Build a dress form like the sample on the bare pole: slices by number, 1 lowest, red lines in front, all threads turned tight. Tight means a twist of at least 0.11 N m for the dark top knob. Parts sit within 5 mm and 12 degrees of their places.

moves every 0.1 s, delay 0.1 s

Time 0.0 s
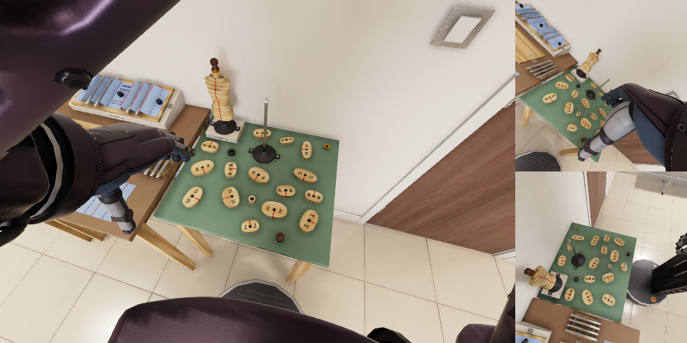C555 R463553286500600500521500598081t513490603i518589604m503590605r489590602l476588586e520483270 E512556

hold
R500497500
R500490500e500491500
R500481500e500482500
R499474500e500475500
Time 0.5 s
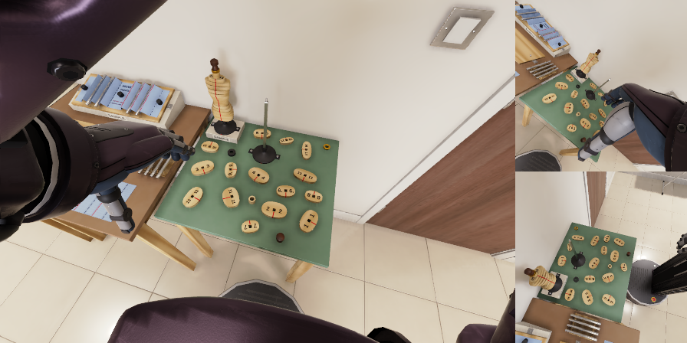C555 R463552286500600500521500598081t513490603i518589604m503590605r489590602l476588586e520483270 E512556

R499474500e500475500
R500476500e500475500
R500482500e499478501
Re498487501
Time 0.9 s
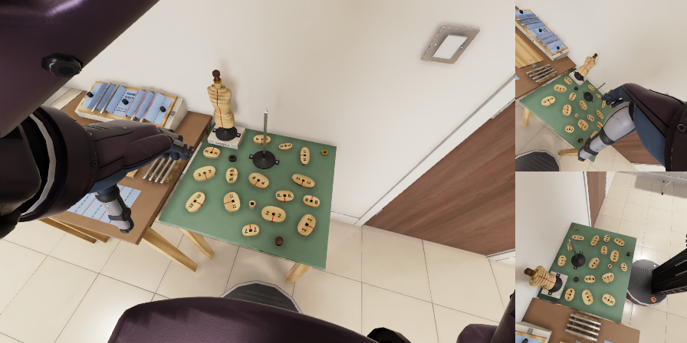C555 R463552286500600500521500598081t513490603i518589604m503590605r489590602l476588586e520483270 E512556

hold
hold
hold
hold
hold
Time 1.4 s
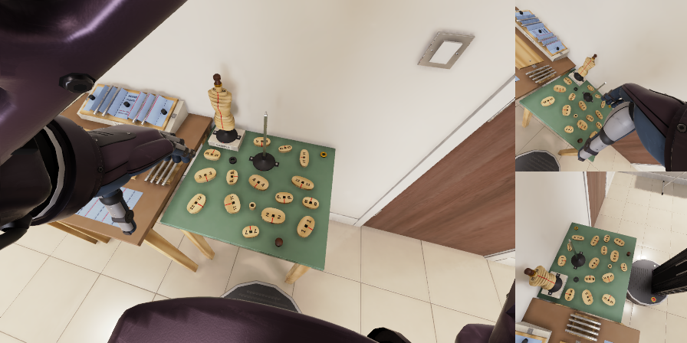C555 R462553286500600500521500598081t513490603i518589604m503590605r489590602l476588586e520483271 E512556

B501501504
B505504513
B511507526
B516511540
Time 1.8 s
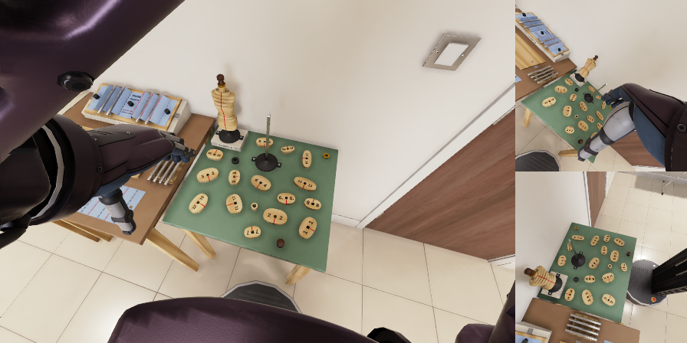C555 R462553286500600500521500598081t513490603i518589604m503590605r489590602l476588586e519483272 E512556

B521515552
B524518562
B527520570
B529522575
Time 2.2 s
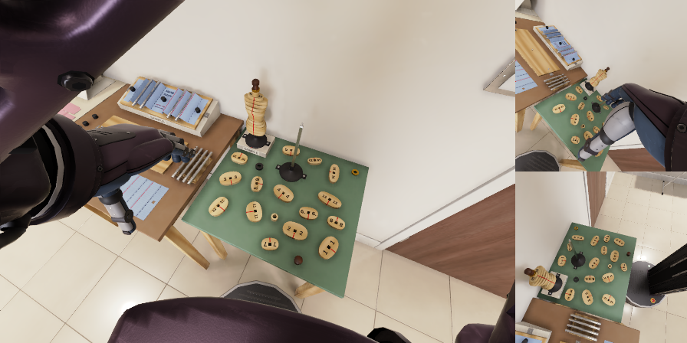C555 R462553286500600500521500598081t513490603i518589604m503590605r489590602l476588586e521483268 E512556

B530523577
B530524579
B529523577
B527521571
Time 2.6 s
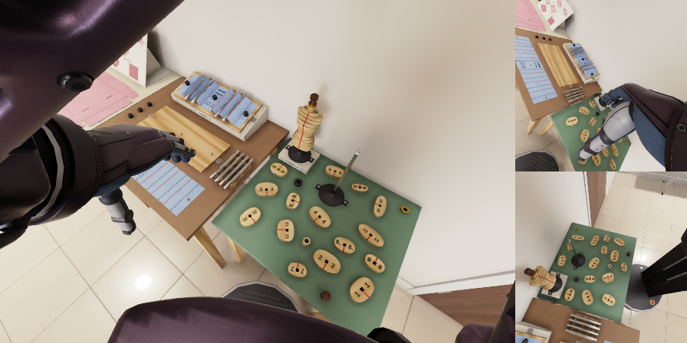C555 R462553285500600500521500598081t513490603i518589604m503590605r489590602l476588586e520483270 E512556

B525519565
B522516556
B518512545
B513509532
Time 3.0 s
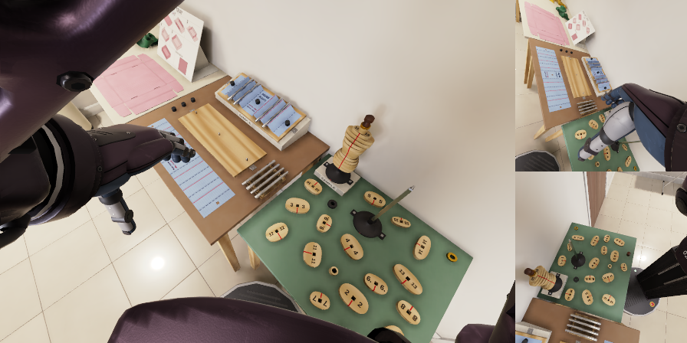C555 R463553285500600500521500598081t513490603i518589604m503590605r489590602l476588586e521483269 E512556

B507505519
hold
hold
hold
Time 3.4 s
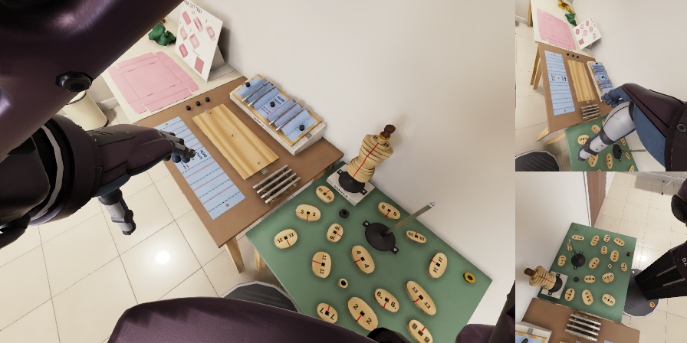C555 R463553285500600500521500598081t513490603i518589604m503590605r489590602l476588586e520483270 E512556

hold
hold
hold
hold
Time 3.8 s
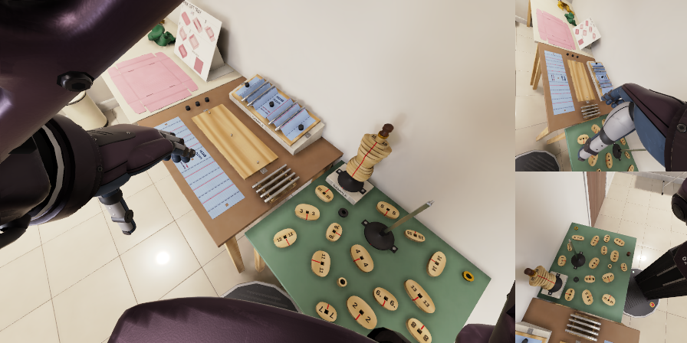C555 R462553286500600500521500598081t513490603i518589604m503590605r489590602l476588586e520483270 E512556

hold
hold
R500501500498501501500
R501504501494505506500
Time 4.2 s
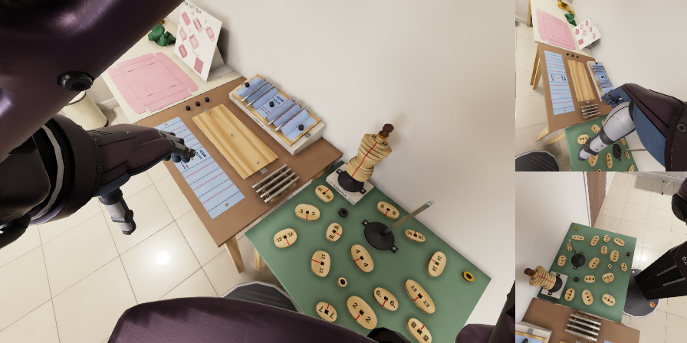C555 R462553286500600500521500598081t513490603i518589604m503590605r489590602l476588586e520483271 E512556

R502507501486511512500e517506515
R503511502477518520500e528511524
R503513503468526526500e538519532
R502514505460535531500e547528539
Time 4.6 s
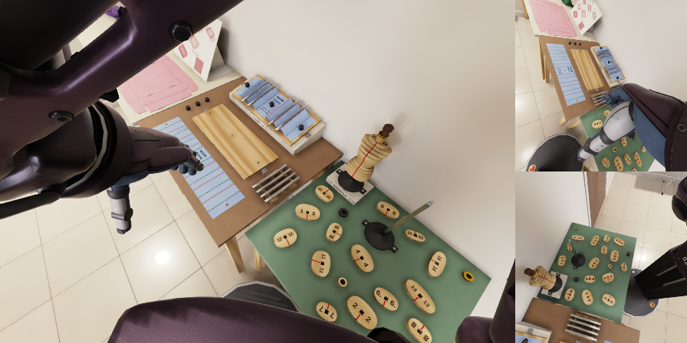C555 R463557285474594476538533587081t513490603i518589604m503590605r489590602l476588586e529487279 E512556

R501514508453544533500e554539542
R501513514447552533500e559549541
R503513523442557530500e562559535
R507516533438561527500e562567527
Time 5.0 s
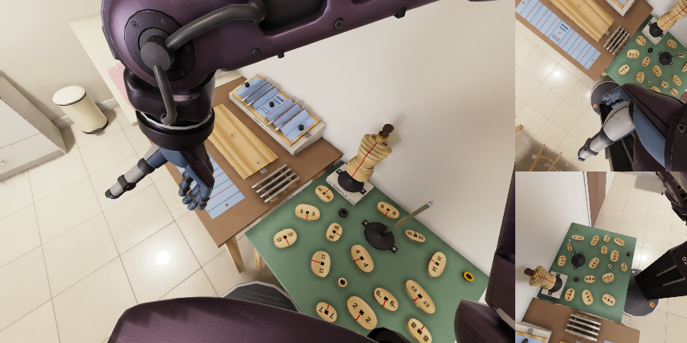C555 R461560289419546463545588513081t513490603i518589604m503590605r489590602l476588586e551504294 E512556

R512523541437563522500
R518532545437561517500
R523540543440556512500
R527547538446550508500
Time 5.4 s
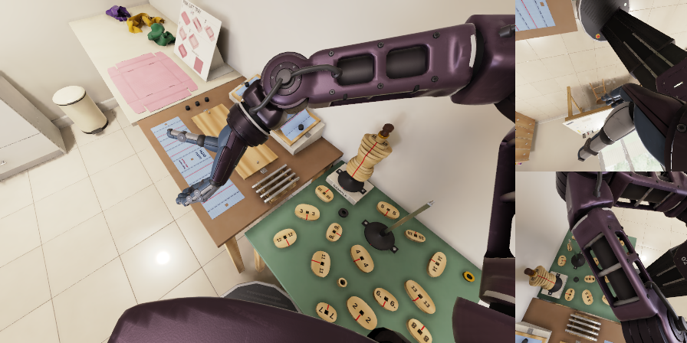C555 R467570307402513518495565424081t513490603i518589604m503590605r489590602l476588586e571531298 E512556

R527547528454541504500
R523541518465531502500
R515529510477520501500
R507515505488510500500
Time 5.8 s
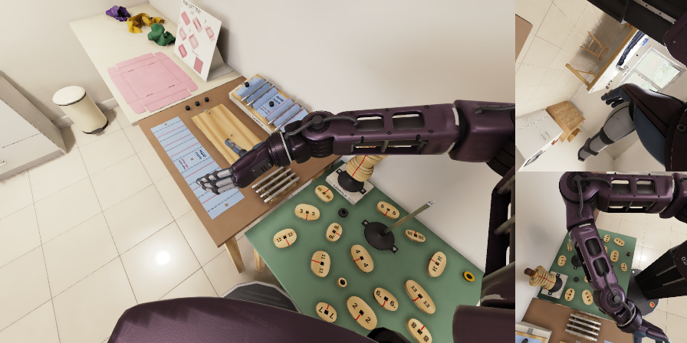C555 R476585317416525548457523413081t513490603i518589604m503590605r489590602l476588586e580544295 E512556

hold
R499501500
hold
hold
R499499499
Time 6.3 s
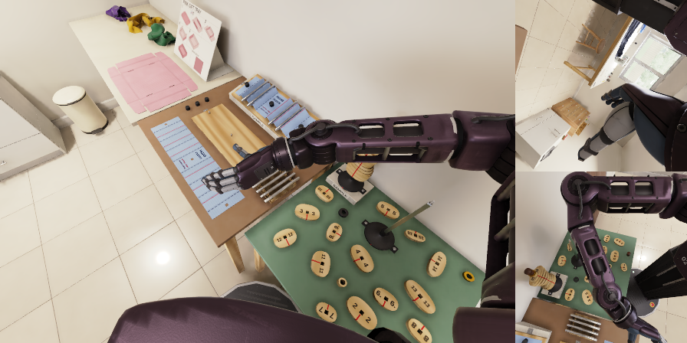C555 R477587318419528551452517414081t513490603i518589604m503590605r489590602l476588586e581547294 E512556

hold
R498499499
R497499498
hold
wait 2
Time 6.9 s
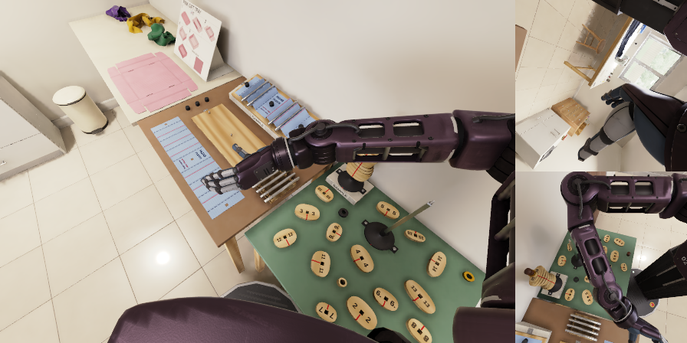C555 R477587317419528551452517414081t513490603i518589604m503590605r489590602l476588586e581547294 E512556

R499499500500501500500
R498498501499502501500
R495496505496505503500
R493494511492510507500
R492491518488516511500
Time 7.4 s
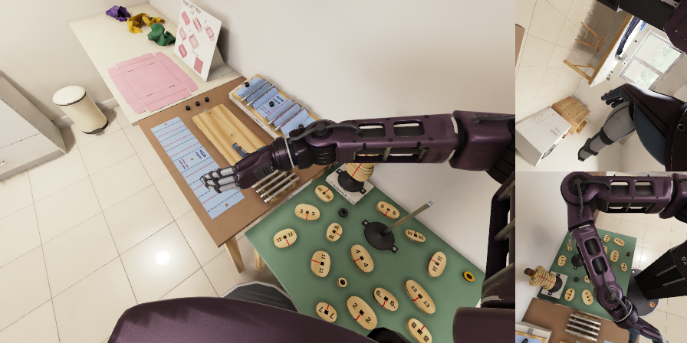C555 R476586319420528553448513416081t513490603i518589604m503590605r489590602l476588586e581549294 E512556

R494489524483522514500
R498489531478526517500
R506491537472530520500
R517497543467535522500
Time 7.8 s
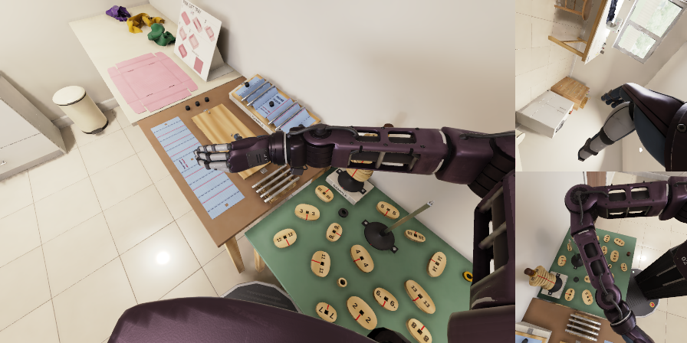C555 R475582329433529568426483435081t513490603i518589604m503590605r489590602l476588586e583562291 E512556

R529506547462538524500
R542518546458540525500
R554531542455542526500e503553466
R564544533454543526500e503549461
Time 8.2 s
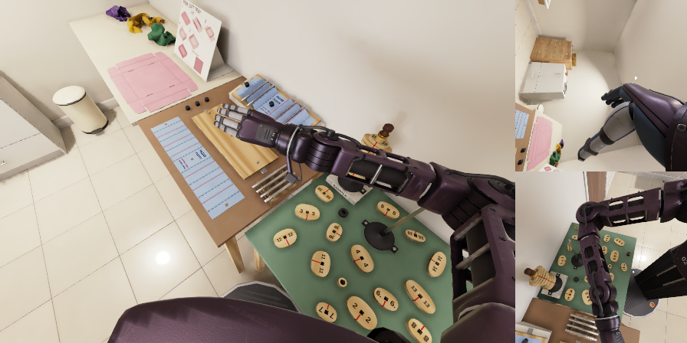C555 R489586347457550576421439496081t513490603i518589604m503590605r489590602l476588586e584582282 E512556

R570555522454542525500e501546457
R573564508454541524500e501543454
R573569495455540523500e500537453
R569568482458538520500e500530454
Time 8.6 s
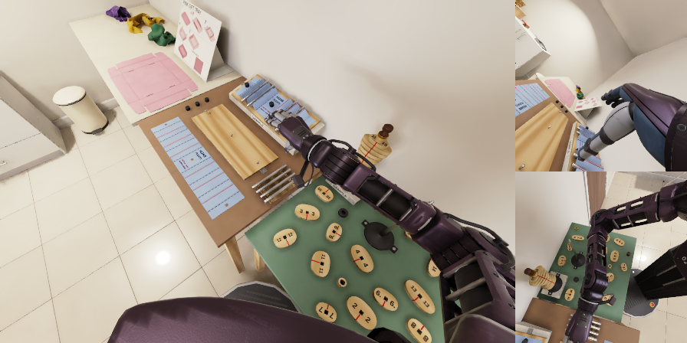C555 R512605354471577558455436562081t513490603i518589604m503590605r489590602l476588586e585594269 E512556

R563565473462535518500e500524455
R554558467466531515500e500519460
R545549465471527512500e500514465
R535538468477521509500e500509472
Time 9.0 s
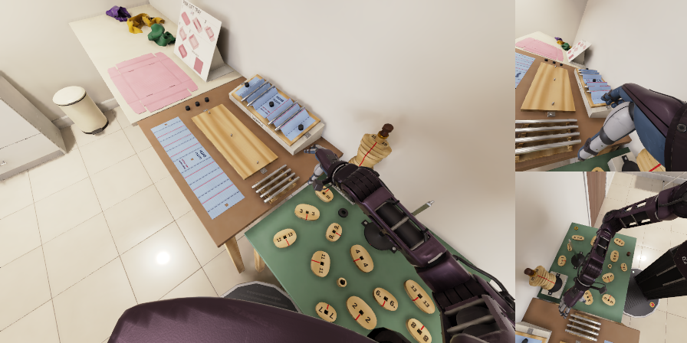C555 R539632343468592524509478597081t513490603i518589604m503590605r489590602l476588586e585605250 E512556

R525527475483516506500e500505479
R515517484489510503500e499503487
R507508492
hold
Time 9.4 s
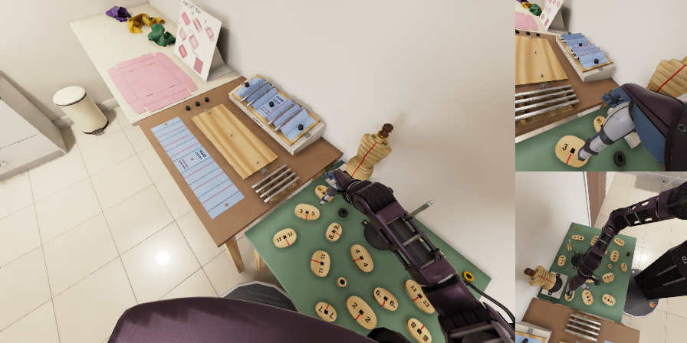C555 R547642334464593512528499596081t513490603i518589604m503590605r489590602l476588586e584606245 E512556

hold
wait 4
R499500501
hold
hold
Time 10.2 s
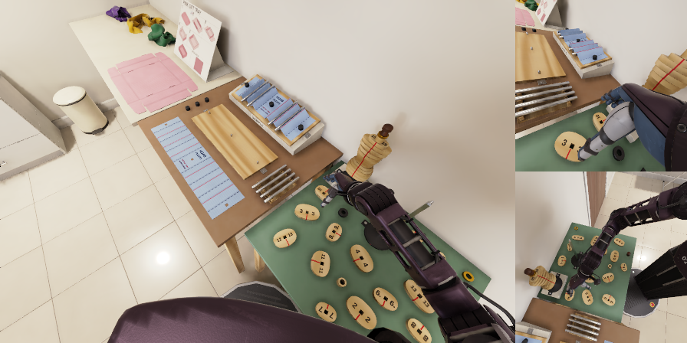C555 R548643333464593511529500596081t513490603i518589604m503590605r489590602l476588586e584607244 E512556

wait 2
Ri499500500m500489500r500496501
Ri497500500m500467492r500476499l501487505
Ri496500500m501452473r501449481l504461502
Ri496500500m502460461r502450459l506446481
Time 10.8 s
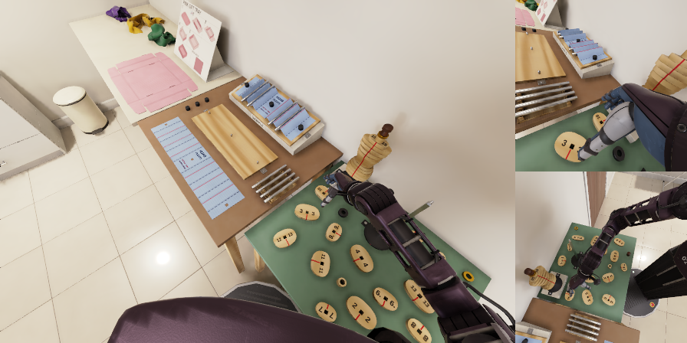C555 R548643333464593511529500596076t513490603i516589604m503568602r489575603l477581589e584607244 E512556

Rm502479465r503469456l505459462
Rm501494481l503482463
hold
Rr500501497l500500496
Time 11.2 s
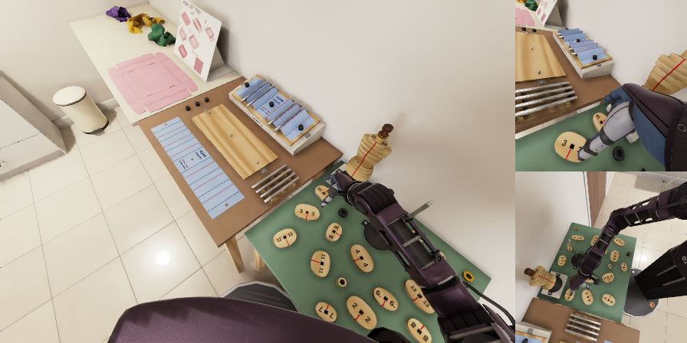C555 R548643333464593511529500596060t513489603i513588604m505537563r492533558l482532554e584607244 E512556

Rr500500499l501500498 E495500
Rr500500499l500500499 E477502
Rr500500499 E446504
E411507
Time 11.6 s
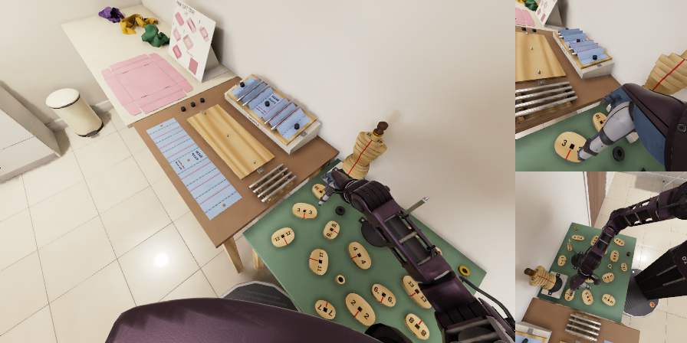C555 R540643337464593508522500598060t513489603i513588604m505537563r492533556l482532551e583607251 E508556

Rl500501499 E381509
E361511
E354512
E360511
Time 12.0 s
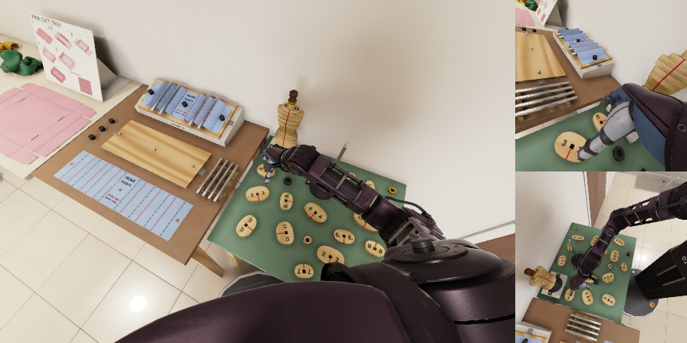C558 R491642348464593491477500597060t513489603i513588604m505537563r492534555l482533550e568606289 E482558

E380509
E412507
E449504
hold
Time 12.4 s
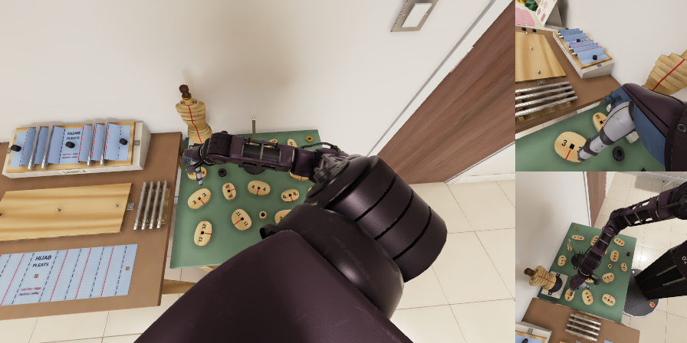C560 R440642334472593475434500575060t513489603i513588604m505537563r492534555l482533550e534606318 E454560

hold
hold
hold
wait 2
R503506503500502500500t500508501i500492501
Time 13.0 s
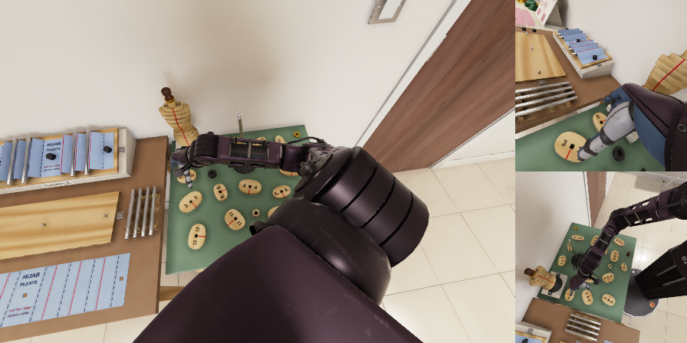C560 R435641331474593474430500571060t513489603i513588604m505537563r492534555l482533550e530606320 E451561

R507513508500504501500t500512501i500488501
R513526517499507501500t500514501i500488501
R518536524499509501500t500505500i500493499
R522542529499511501500t500505500i500500499
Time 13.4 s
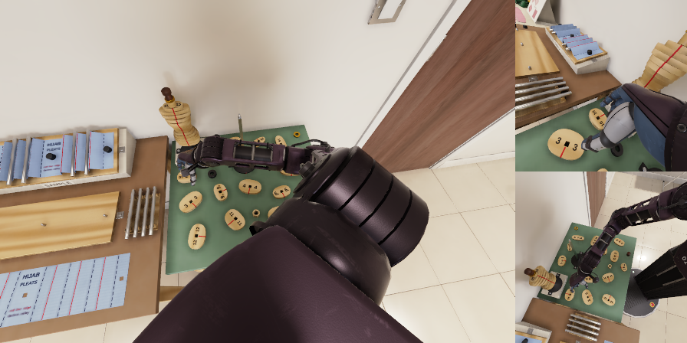C560 R438648336471592475434500576041t513502605i513575606m505537563r492534555l482533550e533606319 E451561

R523544530499512502500
R523544530499512502500t500511500i500494500m500500498r500500499
R521542528499511502500t500501500i500499500m500500499r500501500
R517533522499509501500t500509500i500490500m500500499r500500499l501500499
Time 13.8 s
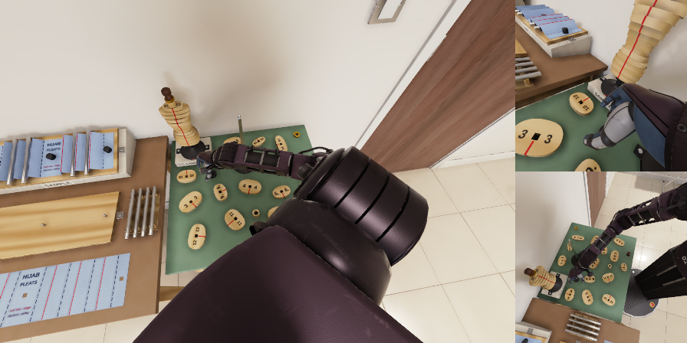C560 R447667349465591478448500585032t513509605i513571606m505537562r492534555l482533550e536609314 E451561

R512523515500506501500t500497500i500502500m500500501r500500501l501500500
R506511507t500497500
R502504502l500500501
hold
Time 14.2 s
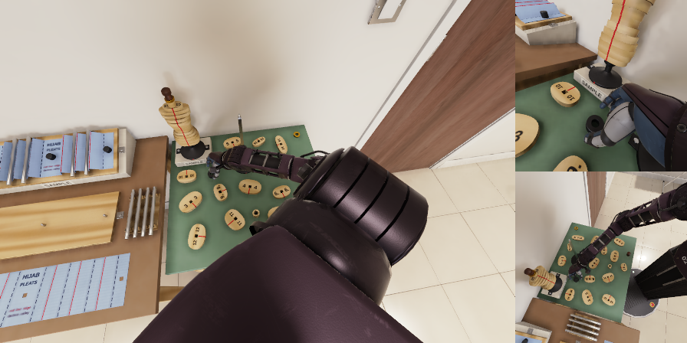C560 R451673353463591480452500588036t513506605i513573606m505537562r492534556l482533550e535610313 E451561

hold
R500508500t500505500i500496500
R500515501500501500500
R500516500i500496500
R499511500t500499500i500499500
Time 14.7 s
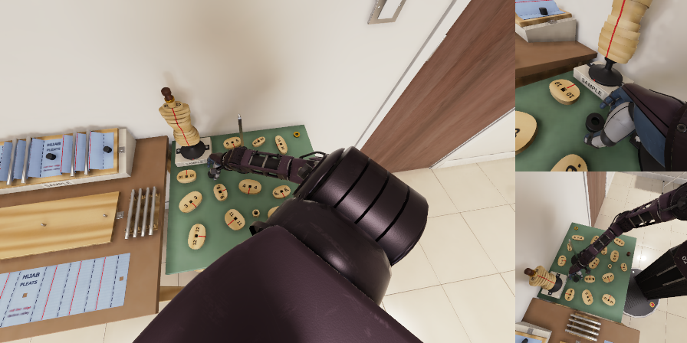C560 R451675353463591480453500588032t513509605i513570606m505537563r492534556l482533550e534610313 E451561

R500506499t500510499i500490499m500500499r500500499l500500499
R500502500t500502500i500497500m500500499l500499500
Rt500515498i501486498l500500499
Rt500515498i501488498m500500497r500500497l501500498
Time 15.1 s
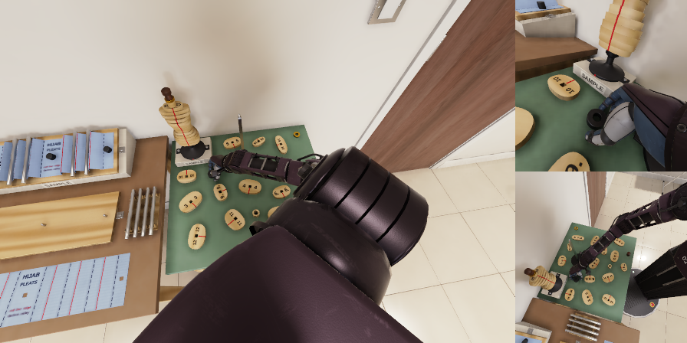C560 R451678353462590480453500588024t514513605i513564605m505537562r492534555l482533550e532611313 E451561

Rt500511498i501490498
Rt499506499i500496499m500500497l501500498
Ri500497500m500500497r500500498l500500498
Rt499509499i500492499r500500498l500500498
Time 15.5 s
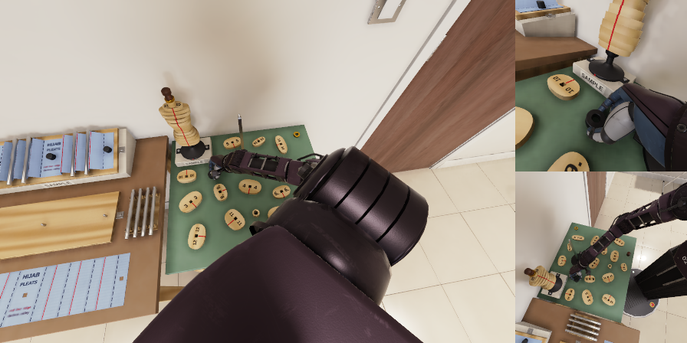C560 R451678353462591480453500588018t514517604i513560605m505537558r492534552l483533547e532611312 E451561

R499498499t500514497i502488497m500500497r500500498l500500498
R500490499i502487497r500500498l500500498
R500478499500502500500t500512498i501488498m500500498r500500498
R501458500500506500500t500507499i500493499m500500498r500500498l500501498
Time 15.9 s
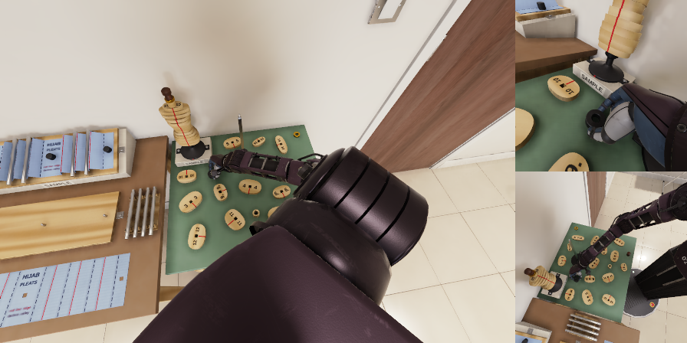C560 R451675353462591481454500589017t513518604i513559605m505537555r492534550l482533545e534611312 E451561

R502443499500509500500m500501498r500501499e520494501
R504431501500512500500t501509499i501491498m500501499e520491504
R506429502500511500500t501510498i501490498r500501499l500501499e516488509
R507428504500508500500t502512497i502489497e514483514
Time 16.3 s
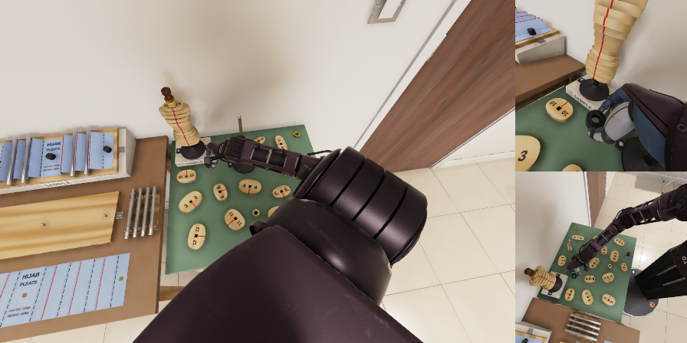C560 R452651354460591486466500594018t513518605i512559605m505538554r492534549l482534544e541608313 E451561

R508428506500503500500t501514497i502487497m500500499e513476522
R511428509500496500500t501515497i502485496r499501499
R515430510500488500500
R521436512499479500500
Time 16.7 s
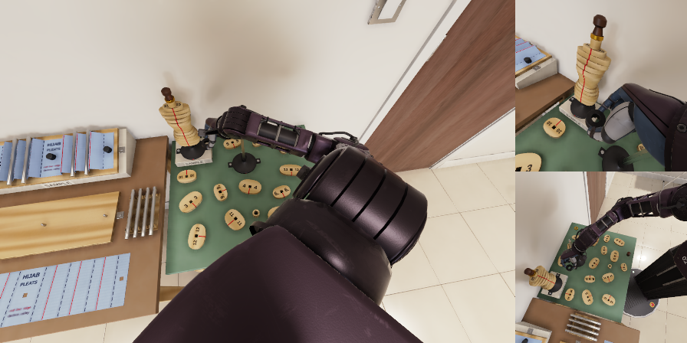C560 R457625357461591485464500593017t513519604i512559605m505538553r491535547l482535543e547597322 E451561

R527443512499473500500r500501499
R533455513499470500500
R536467513500470500500e531439509
R537480515500472500500e522458502
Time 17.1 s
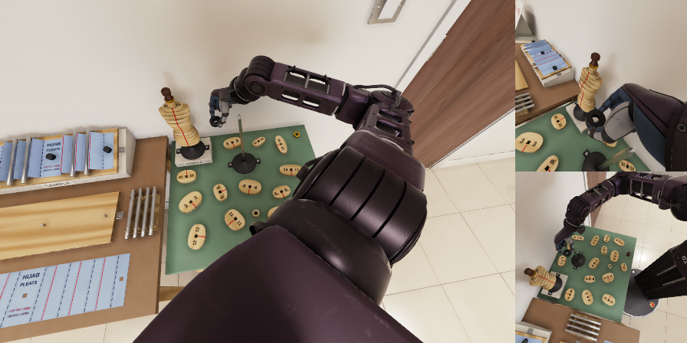C560 R469608361470591471433501574017t513519605i512559605m505538553r491536547l482535543e560572330 E451561

R535490516500476501500
R529498514500482501500
R520501510500488501500
R510502504500493500500
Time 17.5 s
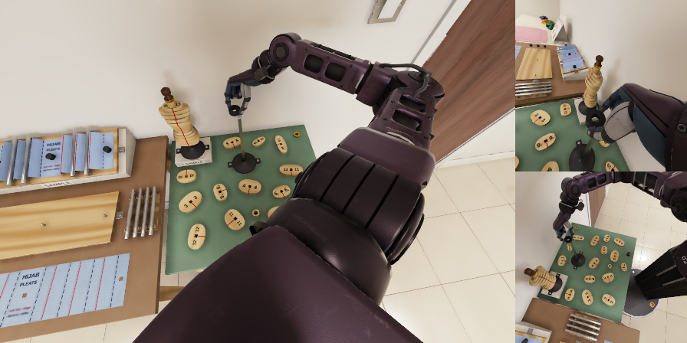C560 R481605366477591465416500555017t513519605i512559605m505538553r491536547l482535543e563568329 E451561

hold
R500500499
hold
hold
hold
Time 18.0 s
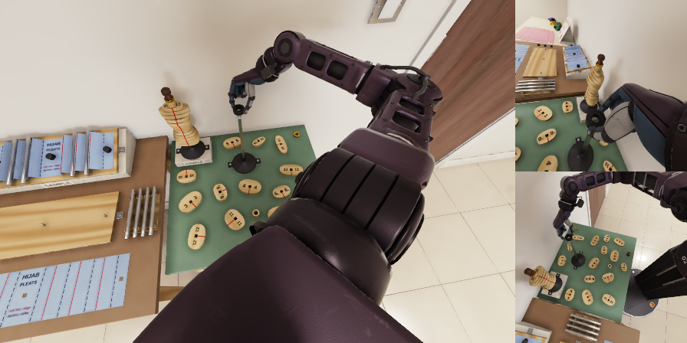C560 R482606367478591464415500553017t513519605i512559605m505538553r491536547l482535543e563568329 E451561

R499501500
R498502502
R498504502
R498505500
R499508499
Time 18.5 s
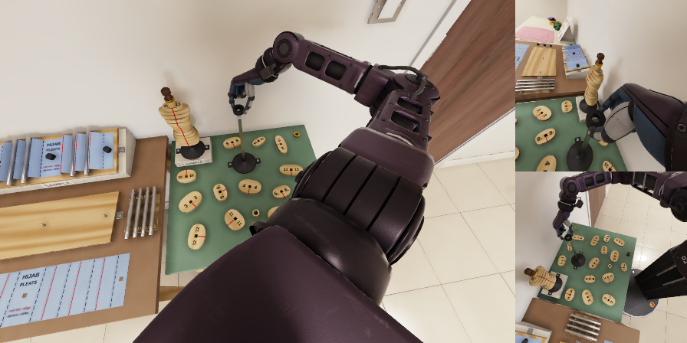C560 R482607367478591464415500552017t513519605i512559605m505538553r491536547l482535543e563569329 E451561

R499509499
R500511499
R500513499
R500515499t500510498i502490498
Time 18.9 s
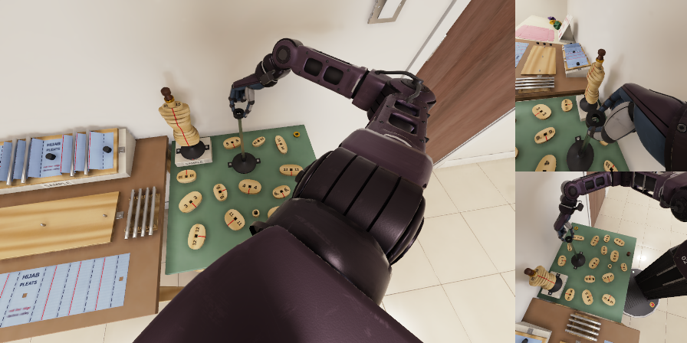C560 R482611367478591464415500553017t513519605i512559605m505538553r491536547l482535543e562571329 E451561

R499518499t500506499i502494499
R499529499m500500501r500500501
R499540499t500506499l500500501
R499548499m500500502
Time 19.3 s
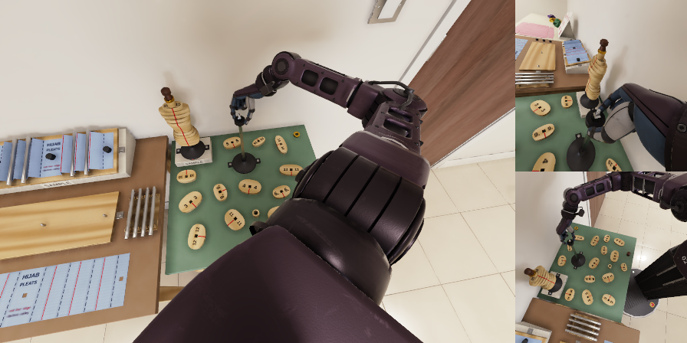C560 R482622368478591464415500553018t513518605i513560605m505538553r492536548l482535543e560578327 E451561

R499550499t500508498i500492498
R500551499t501509498i501491498
R500551499t501511498i501490498m500500499
R500552499t501512497i501488497r500500499l500500499
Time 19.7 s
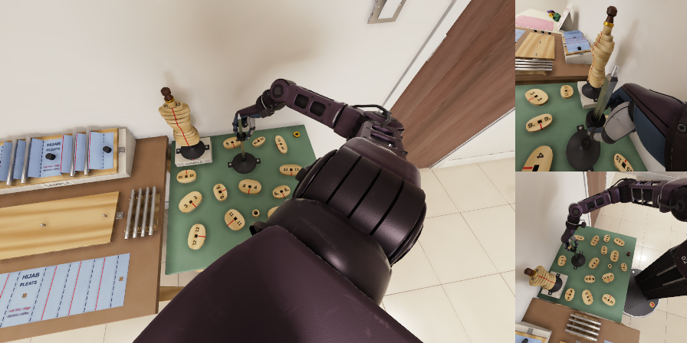C560 R482641367478590464415500552018t512518604i513559605m505538554r492536548l481535544e555589324 E451561

R499552499t501514497i501487497
R499549499t502515496i502485496m500500499
R499545499
R500534499
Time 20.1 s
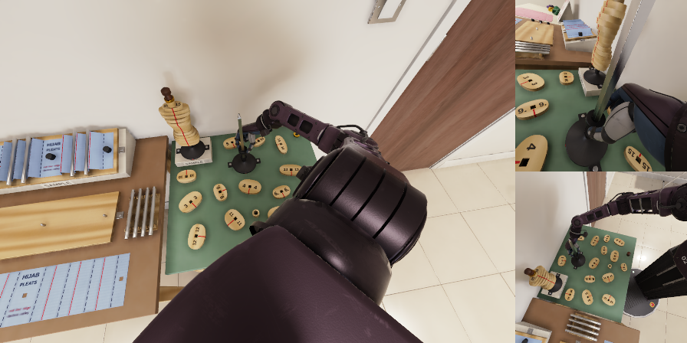C560 R482661367478590464415500553017t513519604i513559605m505538553r492536547l481535543e546599320 E451561

R500522499t501514497
R500510499
Rt501509498i501490497
Rt501506499i500494499
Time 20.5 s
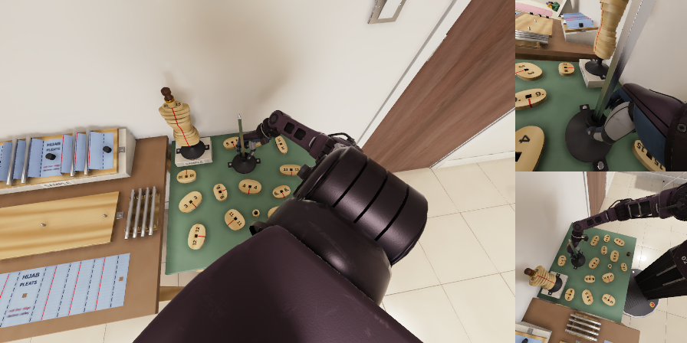C560 R482667367478591464415500553017t513519604i513559605m505538553r492536547l481535543e542602320 E451561

Rm500500501r500500501l501500501
hold
Rt500503499i500496499
R499499499t499500500i501500500m500500499r500500499l499500499
Rt500498500i501502500m500500499
